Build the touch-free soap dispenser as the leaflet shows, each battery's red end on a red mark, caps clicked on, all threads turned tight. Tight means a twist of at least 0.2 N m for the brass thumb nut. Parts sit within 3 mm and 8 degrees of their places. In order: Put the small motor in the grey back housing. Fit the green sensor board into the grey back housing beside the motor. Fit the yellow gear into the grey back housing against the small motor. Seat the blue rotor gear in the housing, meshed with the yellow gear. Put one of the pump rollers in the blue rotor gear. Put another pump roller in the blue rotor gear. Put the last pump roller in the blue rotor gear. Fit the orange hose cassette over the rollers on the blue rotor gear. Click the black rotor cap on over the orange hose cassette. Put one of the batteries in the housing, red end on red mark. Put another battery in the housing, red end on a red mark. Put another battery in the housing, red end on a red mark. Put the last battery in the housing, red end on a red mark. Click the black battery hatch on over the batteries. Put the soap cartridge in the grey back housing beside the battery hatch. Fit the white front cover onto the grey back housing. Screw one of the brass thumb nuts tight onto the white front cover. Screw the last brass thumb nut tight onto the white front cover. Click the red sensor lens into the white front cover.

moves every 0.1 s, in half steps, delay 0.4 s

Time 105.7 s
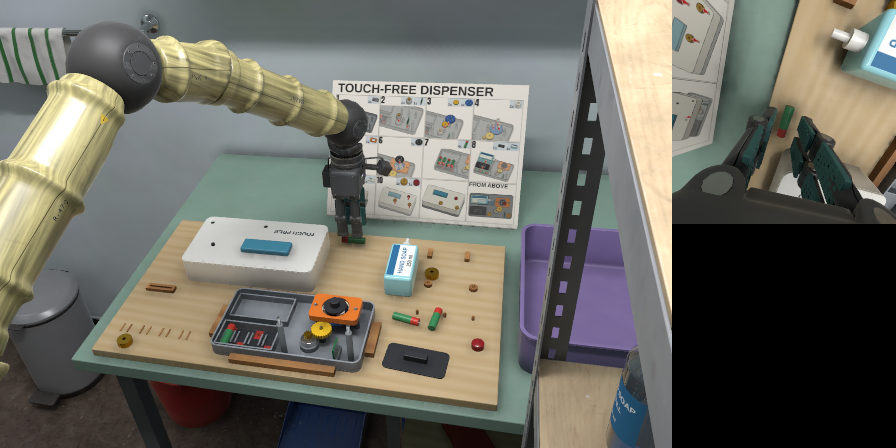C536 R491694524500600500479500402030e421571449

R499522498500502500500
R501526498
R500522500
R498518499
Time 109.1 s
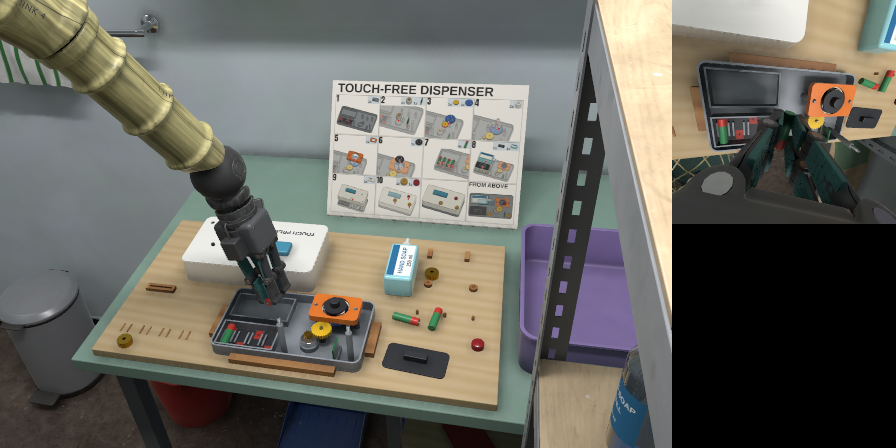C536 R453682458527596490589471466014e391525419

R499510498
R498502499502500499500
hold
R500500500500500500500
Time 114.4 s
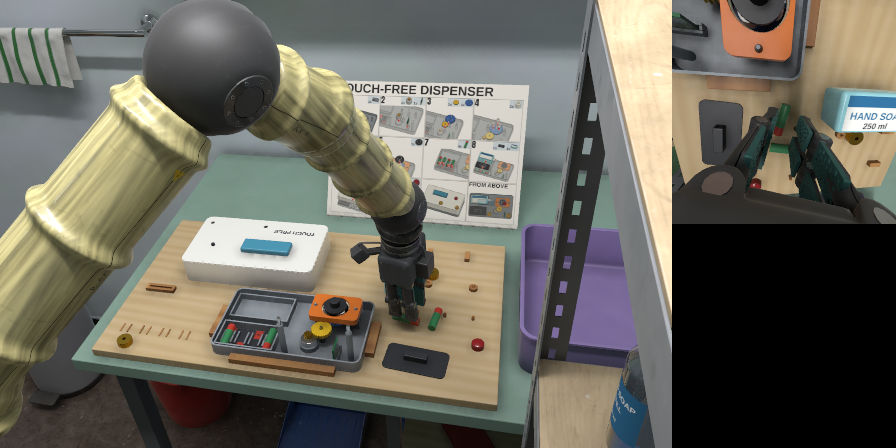C536 R513693462507599512544486589026e464547386

hold
hold
hold
hold
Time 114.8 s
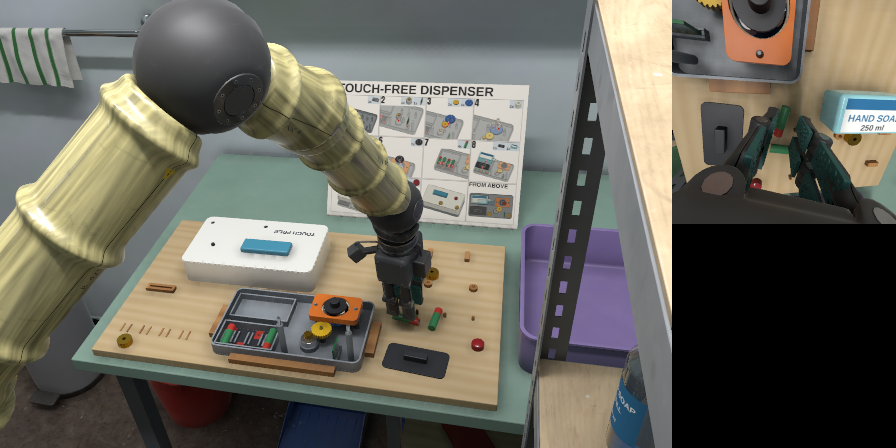C536 R513693462507599512544486589026e465548386

R496496501
R496496501
hold
hold
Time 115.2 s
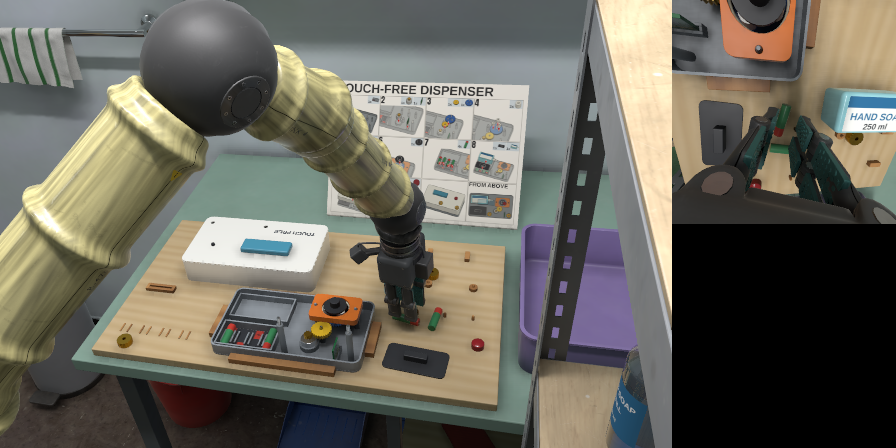C536 R513693462507599512544486589026e465547386

R498498499
hold
hold
hold
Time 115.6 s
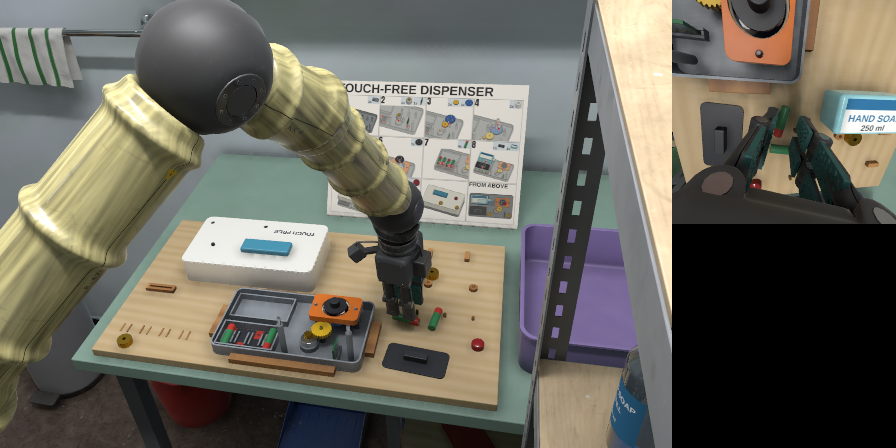C536 R513693462507599512544486589026e465547386

hold
R500500500
hold
R500500500
hold
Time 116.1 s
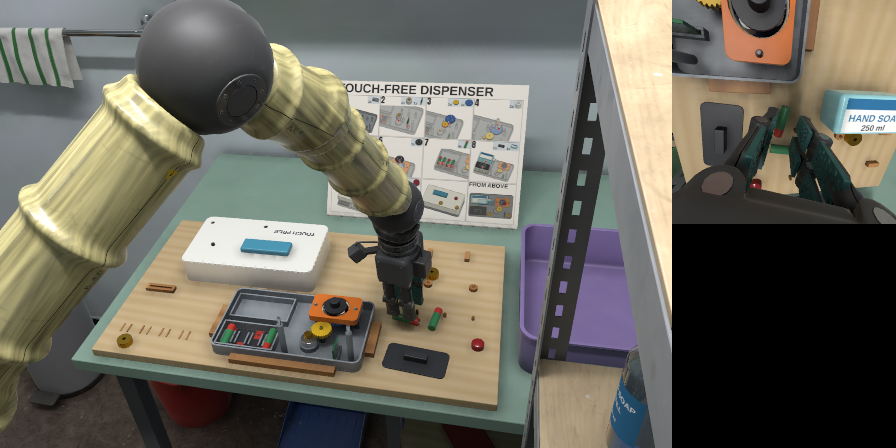C536 R513693462507599512544486589026e465547386

hold
R498510499
R500522500
R500526500
R500524500
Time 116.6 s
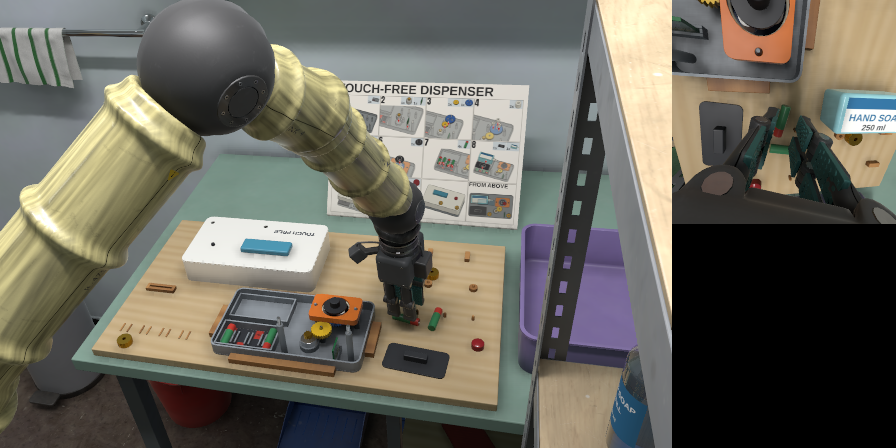C536 R513693462507599512544486589026e465547386

R498518499
R498512499
hold
R500502500
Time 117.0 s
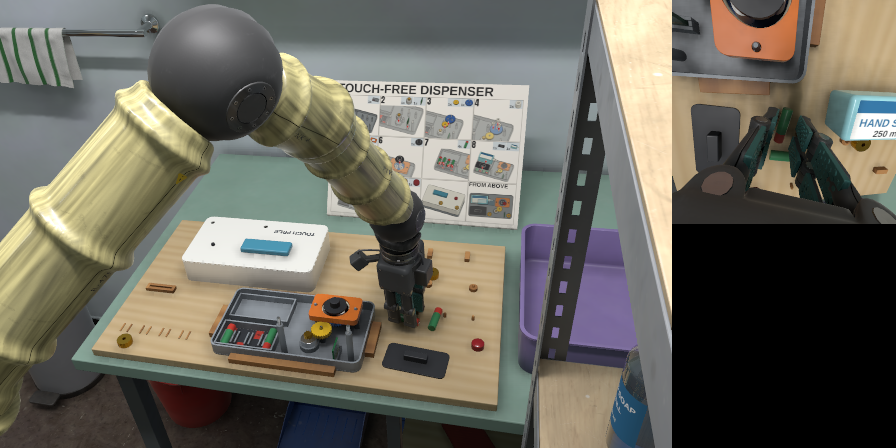C536 R513699463507599512544486589026e467551388

R498500499500500500480
hold
hold
hold
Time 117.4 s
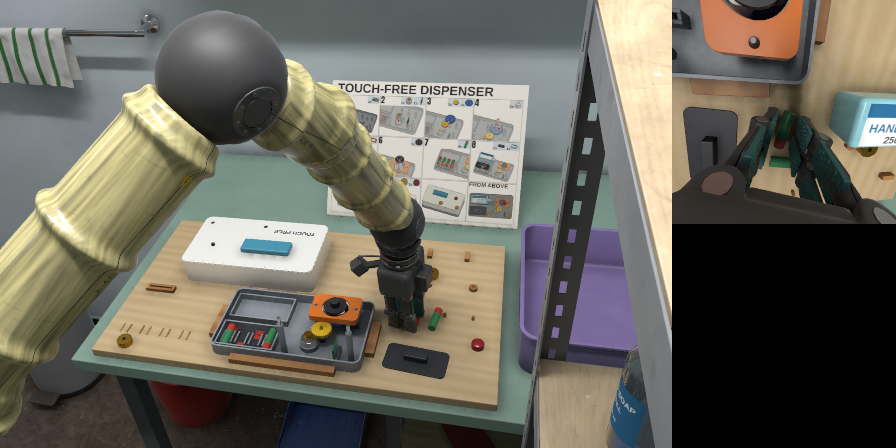C536 R513701463507599512544486589026e467552389

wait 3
R498478499
R494456498498506501500
R476432497497518503500
R451420496495530503500
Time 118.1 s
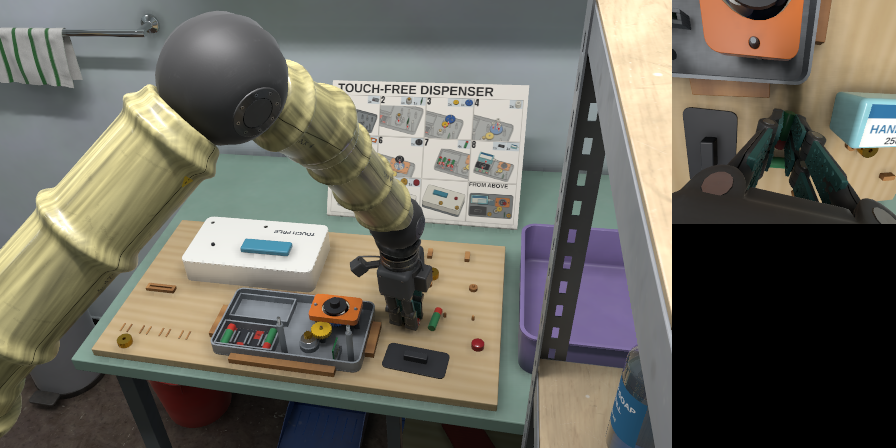C536 R513701463507599512544486589014e467552389

R414432494493544504500
R384452492490556505500
R371474492490562507500
R369488492492566512500
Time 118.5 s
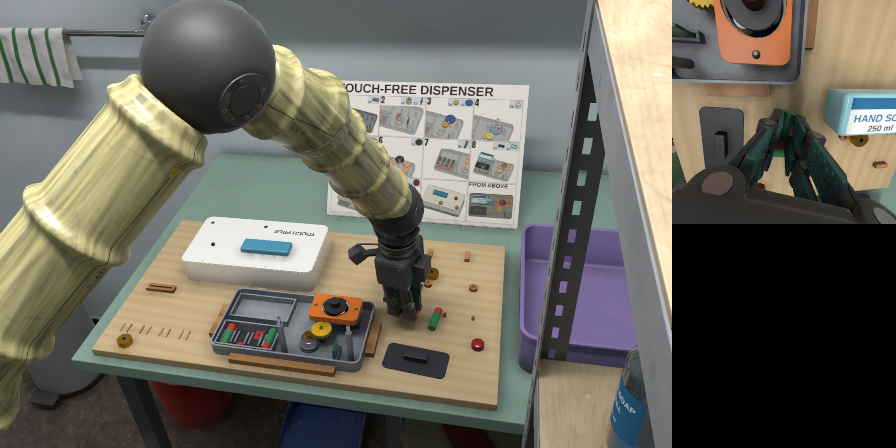C536 R510690462506599511552488584014e458542388

R372496490494570513500
R379502488496570515500
R380508490496566515500e425478528
R376506491498562514500e429480523
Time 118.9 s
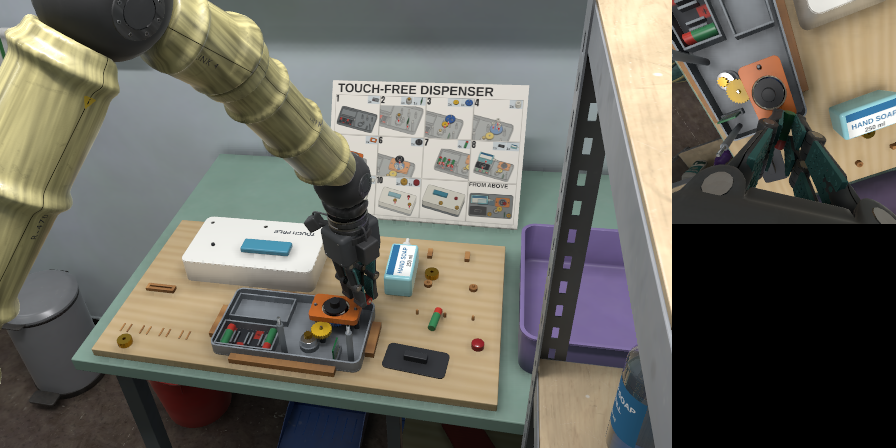C536 R485681460505600503583494555014e435529398

R381512493499552510500
R402526493500542508500
R439540495500528506500
R470546497500516506500
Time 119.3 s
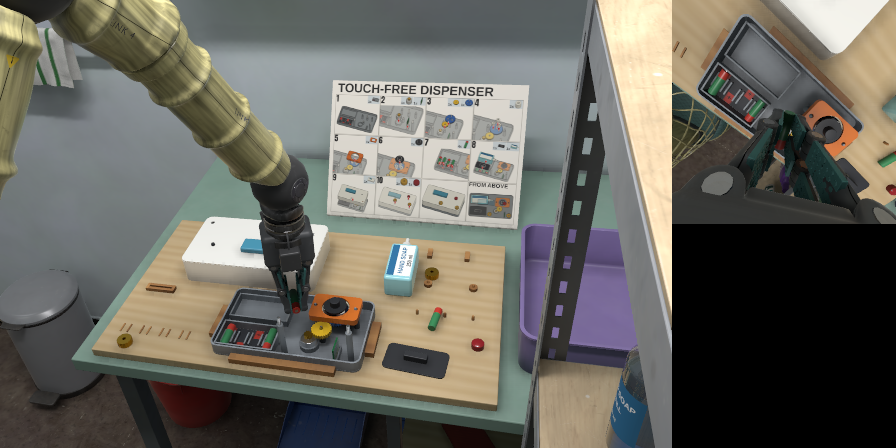C536 R459682458496600500600504507014e417524405

R487536501501508504500
R496522499
R498510499
hold
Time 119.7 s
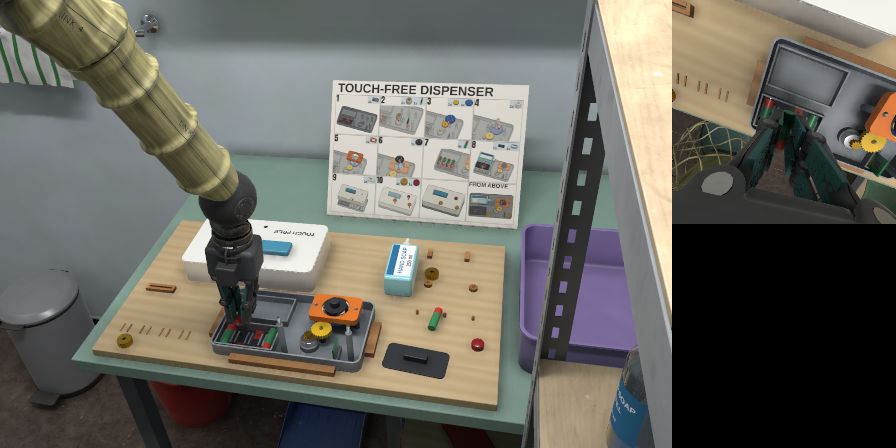C536 R440688457492600502597509479014e413525410

hold
hold
hold
R498504499
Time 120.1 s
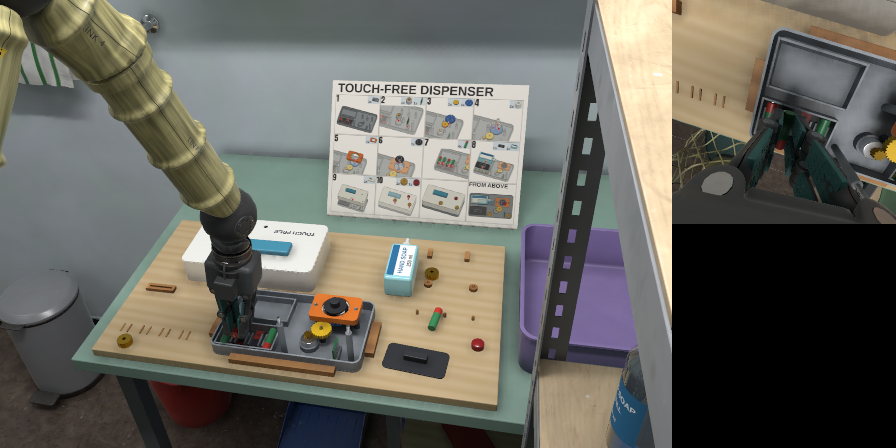C536 R440693457490599502597510477014e415527411

R498508499
R498510499
R500510500
R500514500
R500520500
R500516500
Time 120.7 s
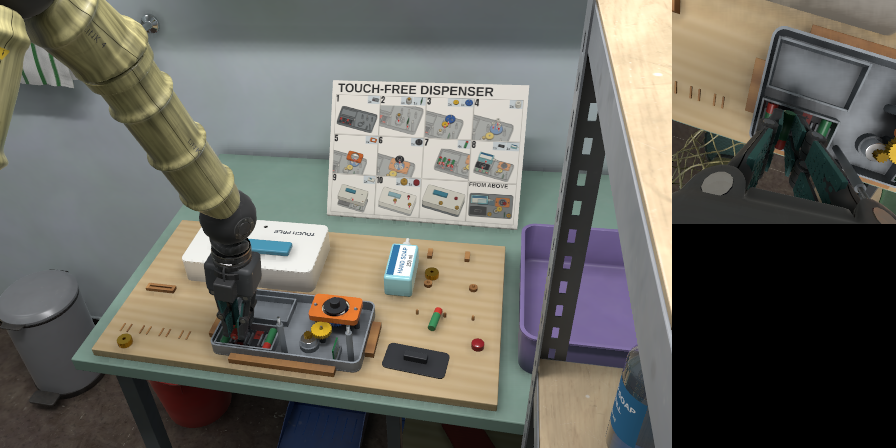C536 R439694457490599502597510477014e416528412

R498508499
hold
hold
R500500500
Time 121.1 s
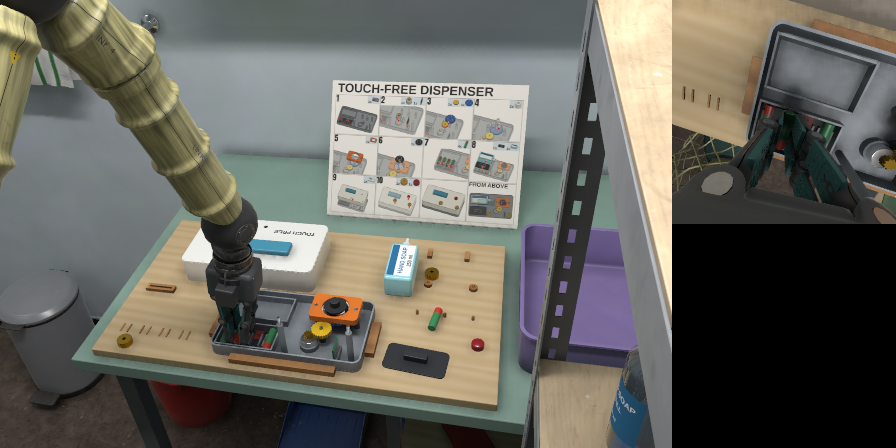C536 R439698457490599502597510477014e418530414

hold
hold
hold
R500498500501502498510
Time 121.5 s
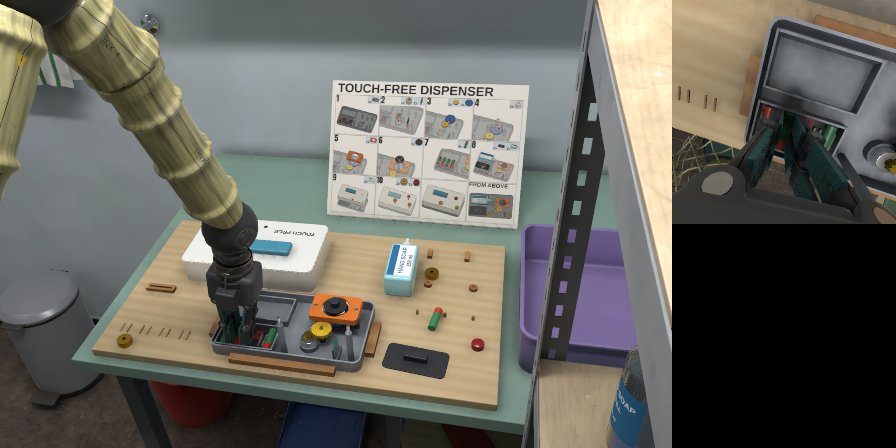C536 R439698457490599502597510477014e418531415

R500498500500502500504
R498498499500500500500
hold
hold
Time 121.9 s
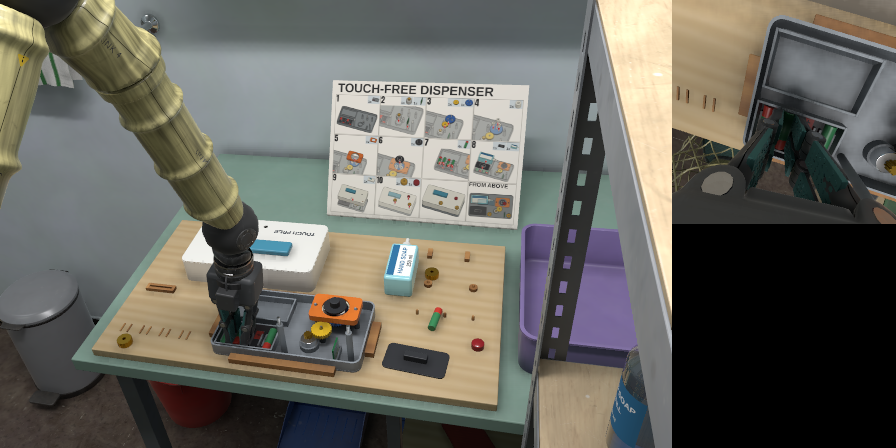C536 R439698457490600502597510477014e418531415

R500500500
hold
hold
hold
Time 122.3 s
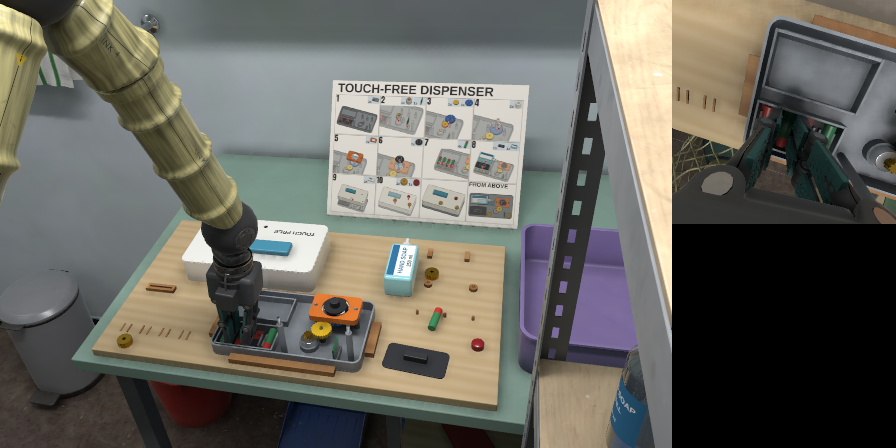C536 R439698457491600502597510476018e418530415

R498480499
R502458501500500500507
R513430499501502498500
R532414499501504498508
R565424500499504498500
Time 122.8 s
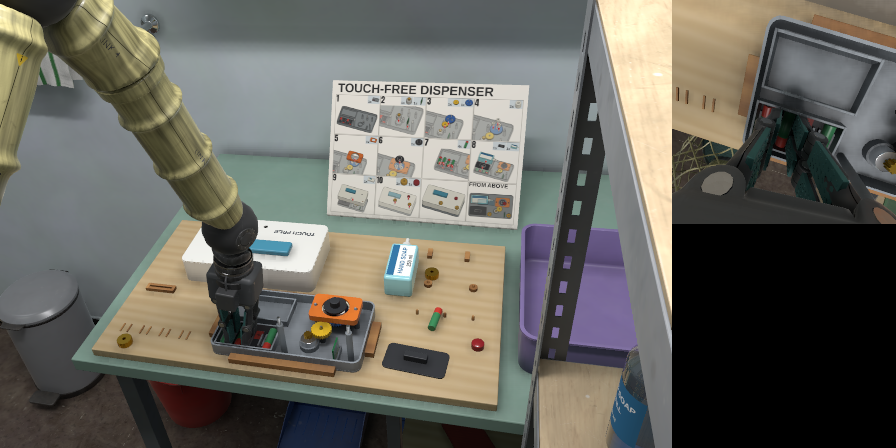C536 R439698457491600502597510476018e417529414

R597448503499504498500e507492483
R617478505499506498500e533514501
R624502504497506495500e551528512
R624512502497506495500e557536519
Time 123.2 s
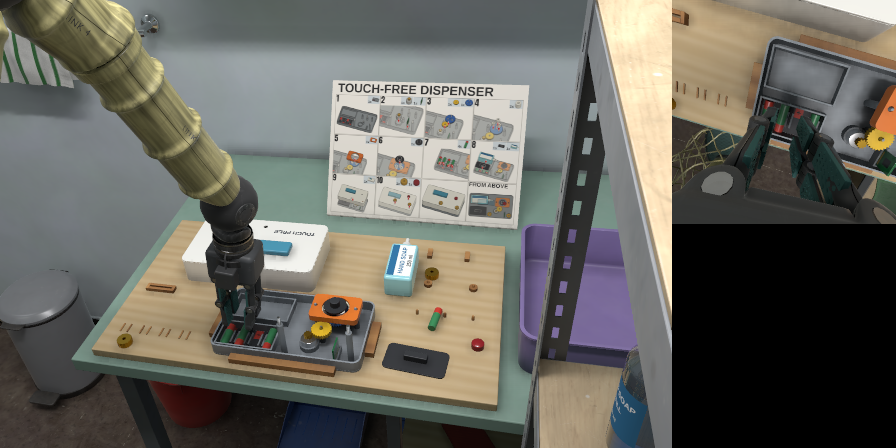C536 R445682457492600503596509475030e412521404

R624514502497506495500
R625514500498506493500
R626514503500506494500
R624516502500506494500
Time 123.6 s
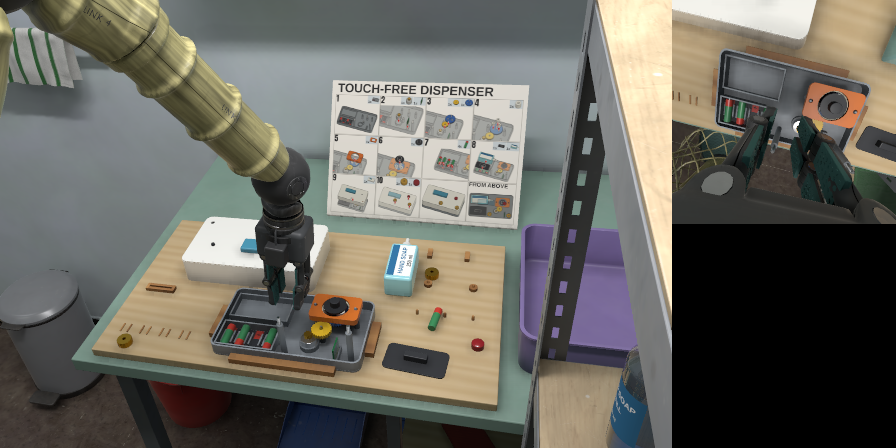C536 R471678458494600502595506470030e422526405

R622520502500506494500
R612524503499506496500
R596530500499504496500
R566536500
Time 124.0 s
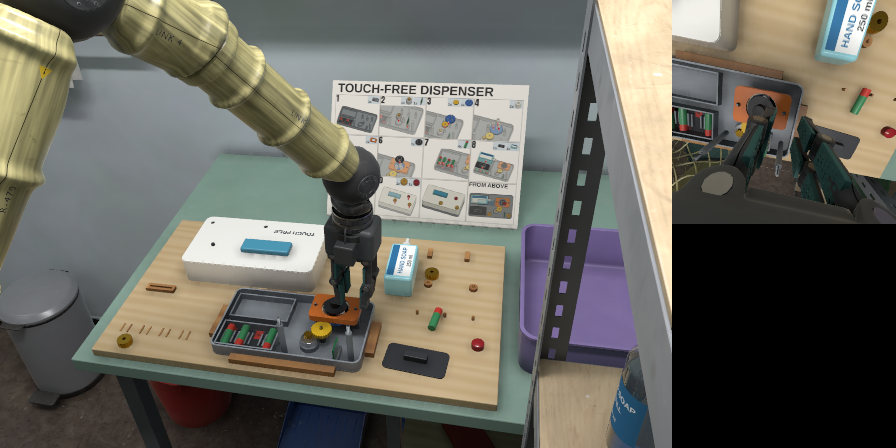C536 R498681458497600501594503466030e436536408

R535538500
R515532500e512526518
R502522501501502498500e502516515
R498510501e500506506
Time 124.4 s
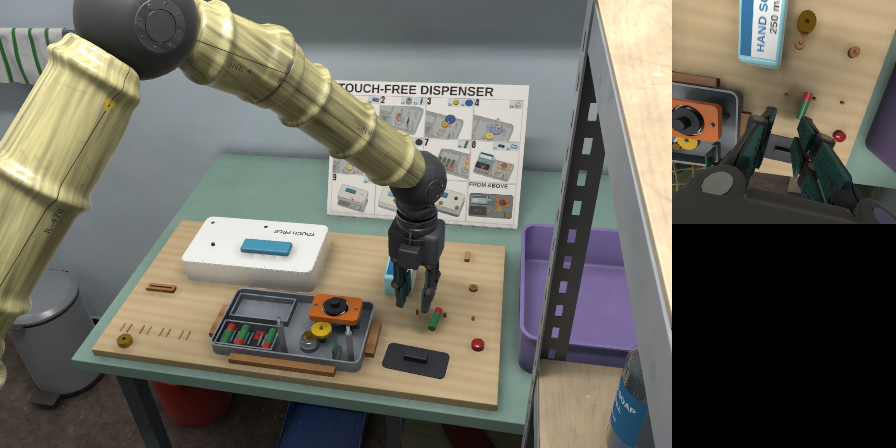C536 R521687458500600500593500463030e448547411

R498502499e502502501
hold
R498500499
hold
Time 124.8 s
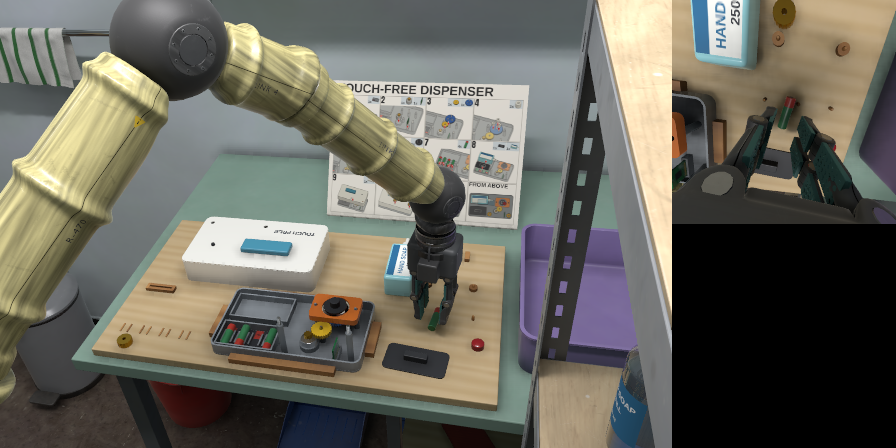C536 R525693459500600500592500462030e450551413

hold
hold
R498516499498500499500
R498532499
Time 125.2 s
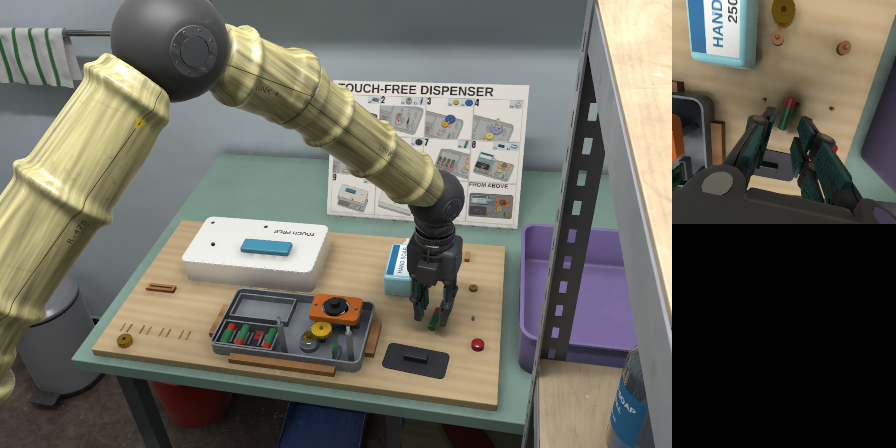C536 R525694459501600500592500462030e450551413

R498534499
R498522499
R498508499
R498502499
hold
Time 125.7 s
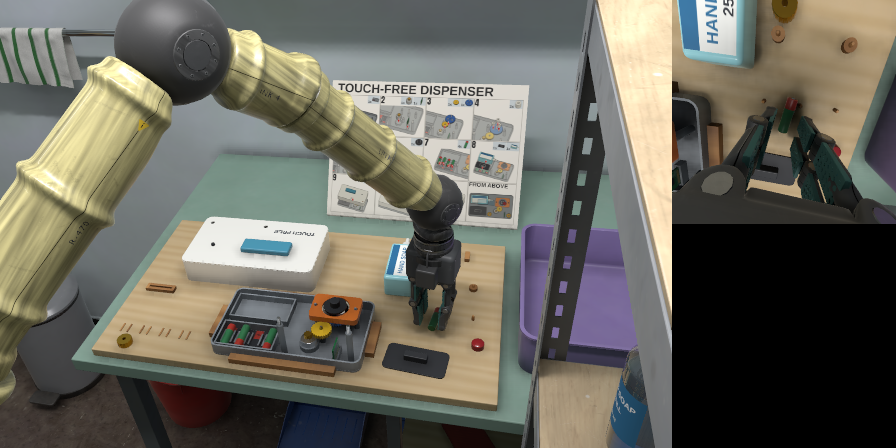C536 R525698459501600499592499462030e452555415

hold
R500498500500500500476
hold
hold
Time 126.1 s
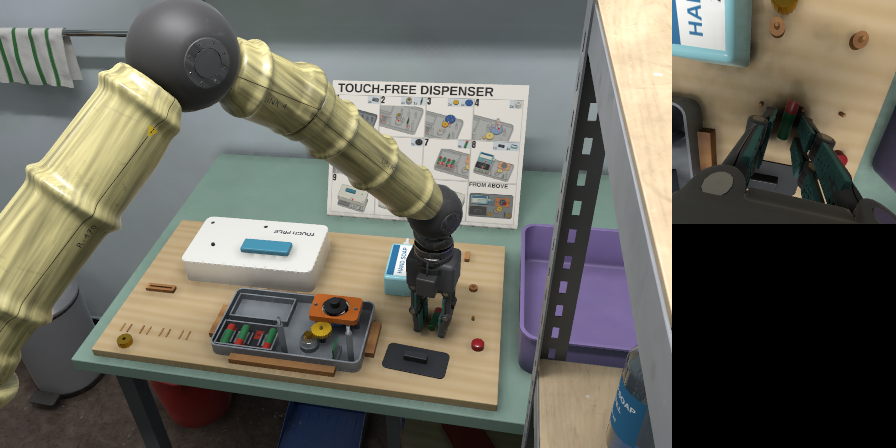C536 R524701458501600499592499462030e452556415

hold
hold
hold
R498478499
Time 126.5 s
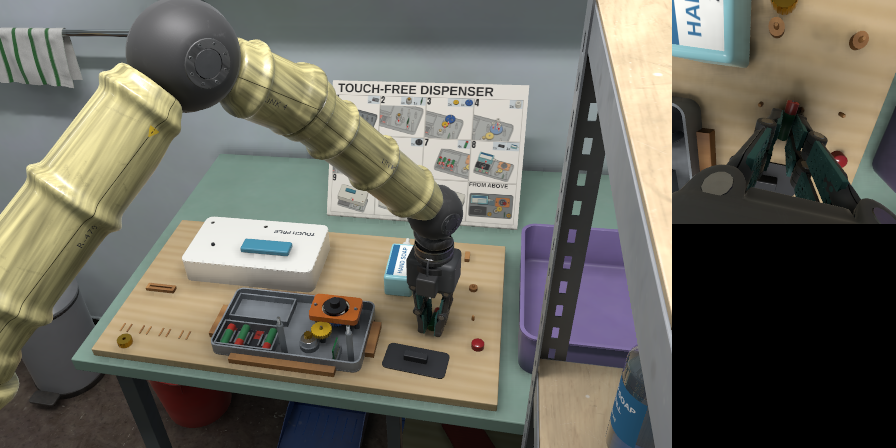C536 R525701459501600499592499462014e452556415

R492456498
R470434496500498500500
R443424494
R412428494500496500500
R388444491498494499500
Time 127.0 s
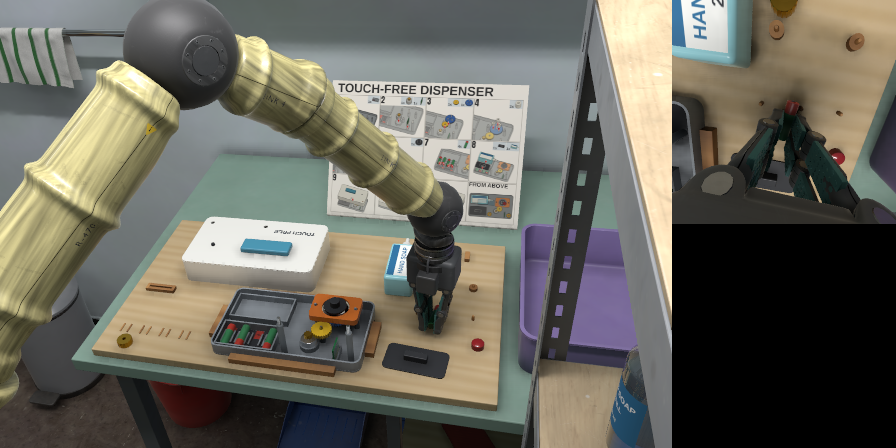C536 R524696459501600500592499462014e451553414

R378460490498494499500
R376470489499494502500
R379476488499494502500e422448488
R377478487499492502500e418452489
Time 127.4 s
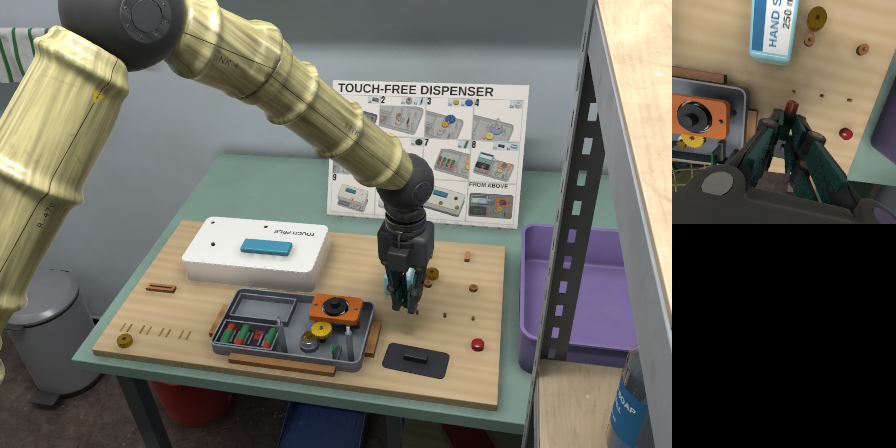C536 R507682457502600500594499465014e436537410

R372476490499492502500
R372476488499494502500
R377494487499494502500
R384518490499494502500
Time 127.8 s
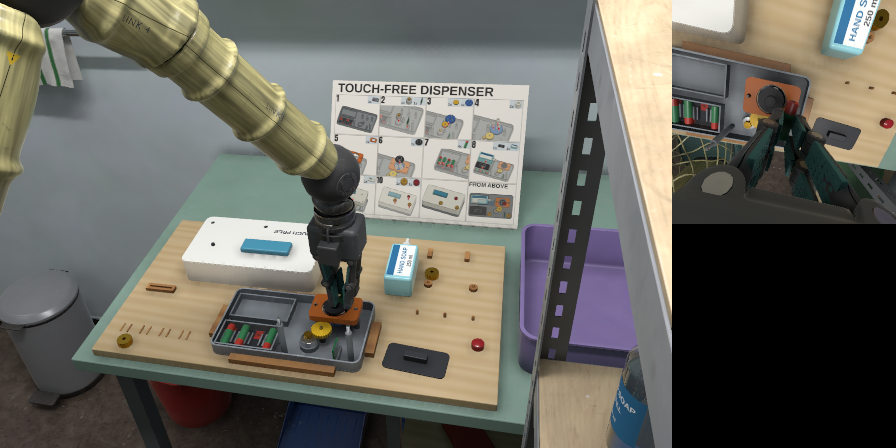C536 R480676454502600500595499470014e418525407

R410550493499494502500
R441574496
R470574497499498502500
R490556499
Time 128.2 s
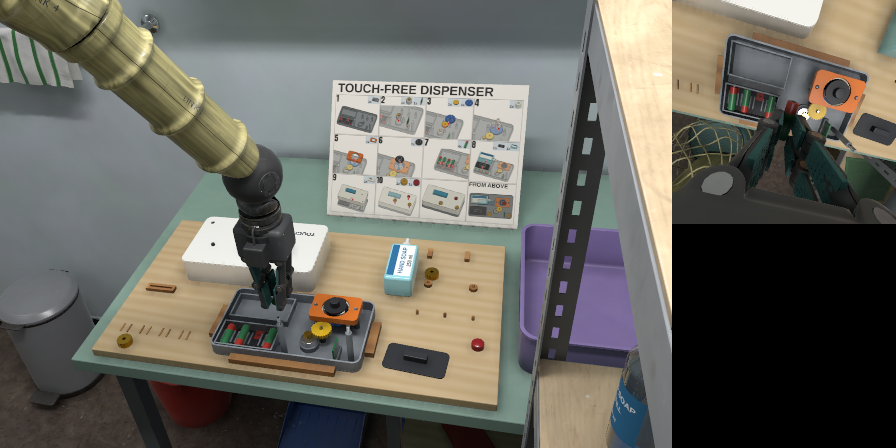C536 R453675452502600500597498474014e402518404

R494536498
R496522499
R500510500
hold
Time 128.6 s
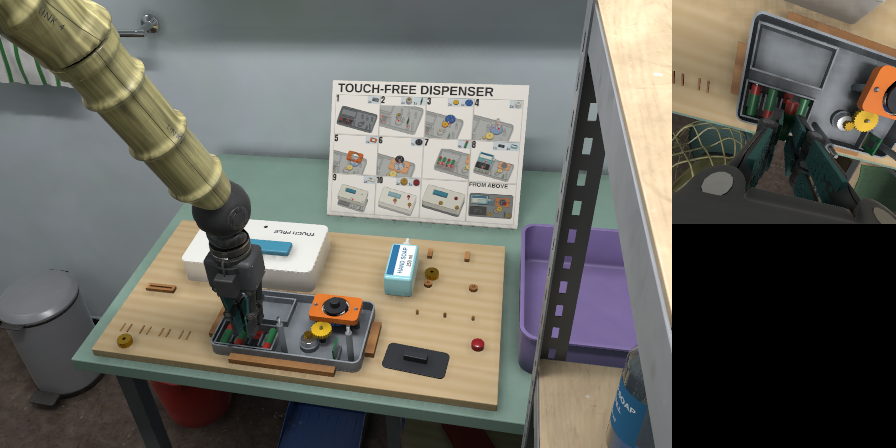C536 R445690452501600500597499476014e406524412

hold
R498500499
hold
hold
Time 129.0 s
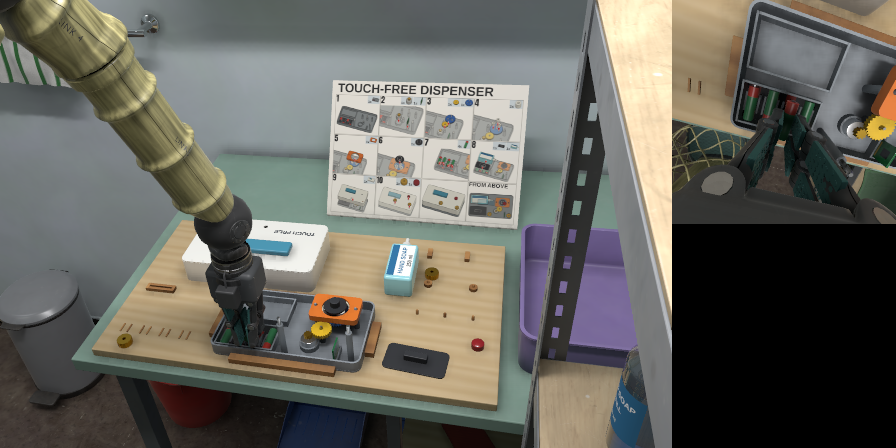C536 R445693452501600500597499476014e408526414

hold
R500502500
R499506502
R499510502
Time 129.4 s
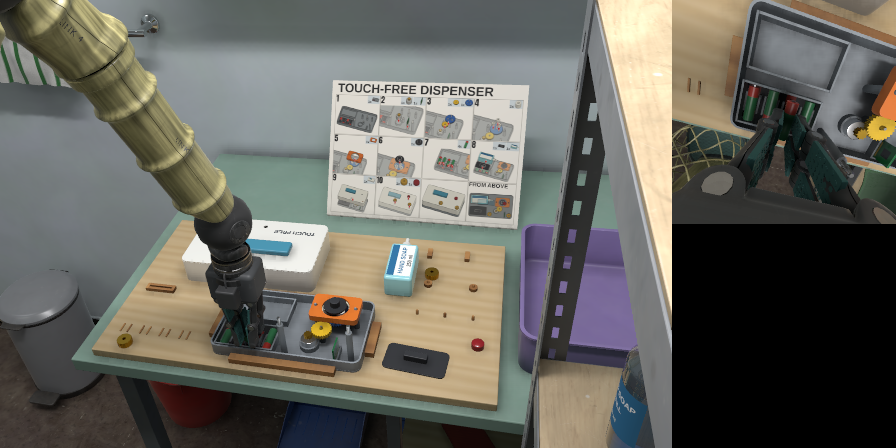C536 R444693451501600500597499476014e409526414

R498510499
R498506499
R498504499
hold
hold
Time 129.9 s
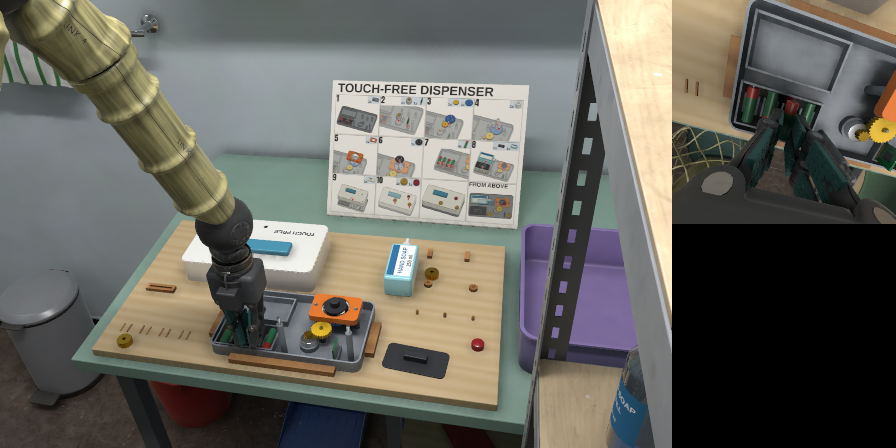C536 R445695452501600500597499476014e410527415

hold
R500502500
R500502500499500502510
R500502500500500500504
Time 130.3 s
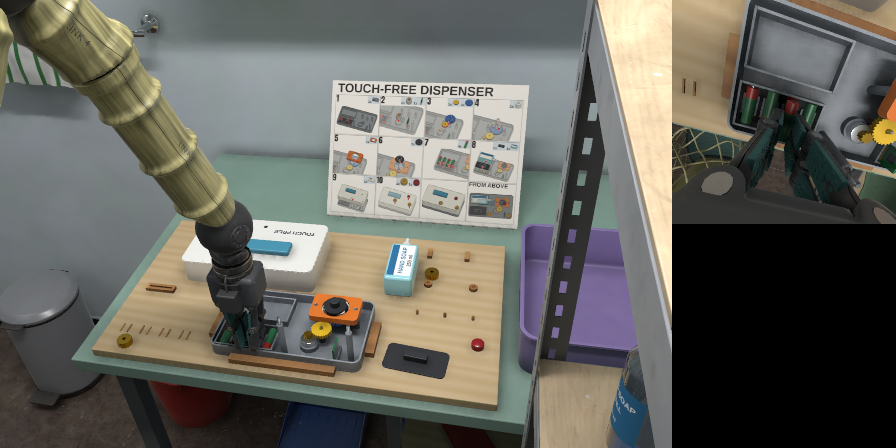C536 R444695452501600500597499476014e410528416

hold
hold
hold
hold
hold
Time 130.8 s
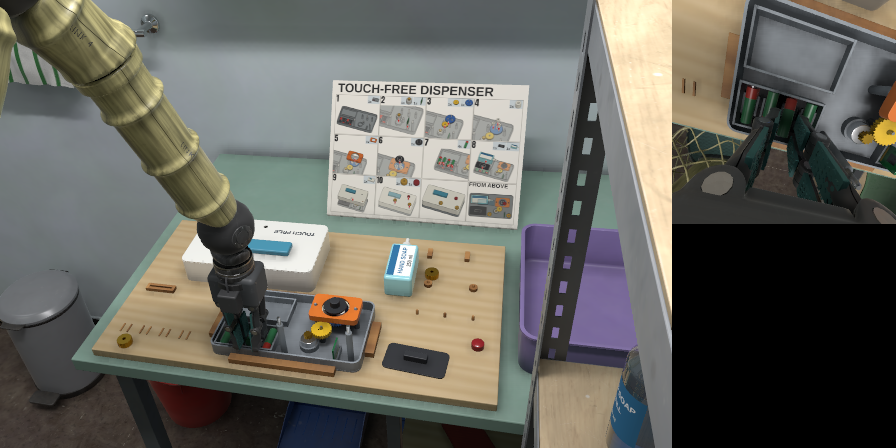C536 R445696452501600500597499476024e410528416

hold
hold
hold
hold
